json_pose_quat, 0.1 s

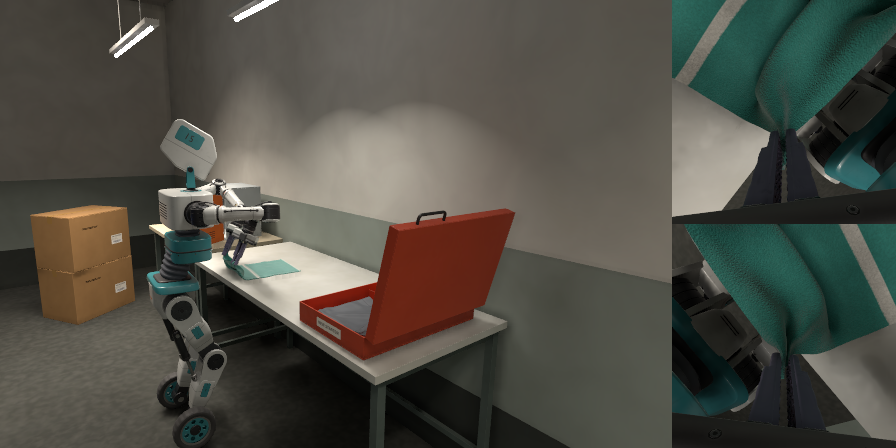R 247 -96 896, -43 3 -90, 63 -71 -32, 8. L 261 103 896, -43 3 -90, -61 -74 27, 6. Base. Camera -468 -2170 1512, 53 83 -19, 84 -54 1
{"right": {"position": [0.247, -0.096, 0.896], "rotation": [0.099, -0.903, -0.371, 0.195], "gripper": 0.008}, "left": {"position": [0.261, 0.103, 0.896], "rotation": [0.066, 0.909, -0.353, -0.211], "gripper": 0.006}, "base": [0.000, 0.000, 0.000]}

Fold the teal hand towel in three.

{"right": {"position": [0.236, -0.095, 0.886], "rotation": [0.096, -0.903, -0.371, 0.193], "gripper": 0.007}, "left": {"position": [0.251, 0.104, 0.886], "rotation": [0.062, 0.910, -0.352, -0.208], "gripper": 0.007}}
